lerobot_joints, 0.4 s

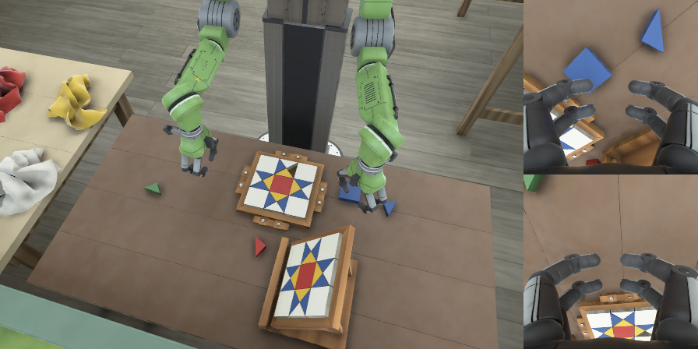R joints -3 -14 35 74 141 116 -31, 442 -180 63, 0 0 -100, -100 9 0, 22, tips 19 -19 131, 18 19 130, -18 19 131, -18 -19 131. L joints 11 -15 37 72 143 114 0, 433 265 57, 0 -1 -100, 67 75 0, 40, tips 18 28 131, 18 -28 131, -18 -27 130, -18 28 131. Torso joints 848. Base. Camera 950 181 914, -51 -18 -84, -27 96 -4
{"right_j1.pos": -2.9, "right_j2.pos": -13.7, "right_j3.pos": 34.8, "right_j4.pos": 73.6, "right_j5.pos": 141.1, "right_j6.pos": 116.2, "right_j7.pos": -31.0, "right_grip.pos": 18, "right_thumb_x.pos": 18.9, "right_thumb_y.pos": -19.2, "right_thumb_z.pos": 131.1, "right_index_x.pos": 18.4, "right_index_y.pos": 19.1, "right_index_z.pos": 130.5, "right_middle_x.pos": -18.4, "right_middle_y.pos": 19.4, "right_middle_z.pos": 130.6, "right_ring_x.pos": -18.4, "right_ring_y.pos": -19.1, "right_ring_z.pos": 130.7, "left_j1.pos": 11.1, "left_j2.pos": -15.1, "left_j3.pos": 36.7, "left_j4.pos": 71.5, "left_j5.pos": 142.9, "left_j6.pos": 113.7, "left_j7.pos": -0.3, "left_grip.pos": 32, "left_thumb_x.pos": 18.0, "left_thumb_y.pos": 27.7, "left_thumb_z.pos": 130.8, "left_index_x.pos": 18.4, "left_index_y.pos": -28.2, "left_index_z.pos": 131.1, "left_middle_x.pos": -18.4, "left_middle_y.pos": -27.4, "left_middle_z.pos": 130.4, "left_ring_x.pos": -18.4, "left_ring_y.pos": 27.7, "left_ring_z.pos": 130.6, "t1.pos": 847.5, "forward.pos": 0.0, "left.pos": 0.0, "turn_left.pos": 0.0}

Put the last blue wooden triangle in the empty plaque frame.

{"right_j1.pos": -2.9, "right_j2.pos": -13.7, "right_j3.pos": 34.8, "right_j4.pos": 73.5, "right_j5.pos": 141.1, "right_j6.pos": 116.2, "right_j7.pos": -31.0, "right_grip.pos": 18, "right_thumb_x.pos": 18.9, "right_thumb_y.pos": -19.2, "right_thumb_z.pos": 131.3, "right_index_x.pos": 18.4, "right_index_y.pos": 19.2, "right_index_z.pos": 130.4, "right_middle_x.pos": -18.4, "right_middle_y.pos": 19.5, "right_middle_z.pos": 130.5, "right_ring_x.pos": -18.4, "right_ring_y.pos": -19.8, "right_ring_z.pos": 130.7, "left_j1.pos": 22.3, "left_j2.pos": -12.9, "left_j3.pos": 35.8, "left_j4.pos": 70.4, "left_j5.pos": 142.4, "left_j6.pos": 114.1, "left_j7.pos": 4.1, "left_grip.pos": 32, "left_thumb_x.pos": 18.0, "left_thumb_y.pos": 28.5, "left_thumb_z.pos": 130.8, "left_index_x.pos": 18.4, "left_index_y.pos": -28.3, "left_index_z.pos": 131.0, "left_middle_x.pos": -18.4, "left_middle_y.pos": -27.5, "left_middle_z.pos": 130.3, "left_ring_x.pos": -18.4, "left_ring_y.pos": 28.0, "left_ring_z.pos": 131.0, "t1.pos": 847.5, "forward.pos": -0.1, "left.pos": -0.1, "turn_left.pos": 0.0}
